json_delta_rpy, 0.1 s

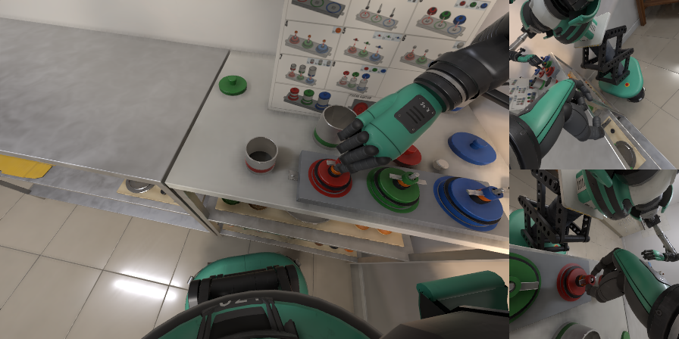R 326 -212 90, 22 21 -95, -62 79 3, 10, tips 15 29 124, 15 64 125, 7 44 67, -10 42 60, -21 40 54. L 381 392 111, 1 -1 -100, 59 81 0, 21, tips 16 -22 106, 17 -73 108, 6 -44 74, -9 -40 66, -21 -39 59. Base. Camera 182 -11 352, 49 -10 -87, -14 -99 4

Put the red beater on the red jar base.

{"right": {"position": {"x": -0.2, "y": 0.1, "z": -2.3}, "grip": 0.00}, "left": {"grip": 0.23}}
